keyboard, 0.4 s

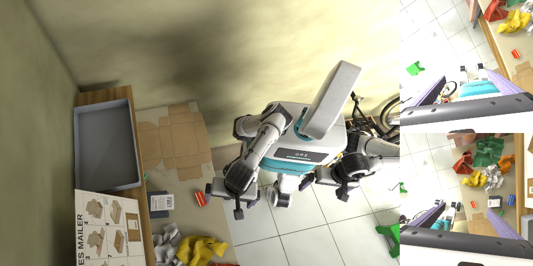R 115 935 239, 0 100 0, -99 0 13, 128. L 473 1020 306, 0 100 0, -99 0 13, 128. Base. Camera 2235, 2 88 47, 100 -2 0

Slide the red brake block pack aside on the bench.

B 51 0 -0.1
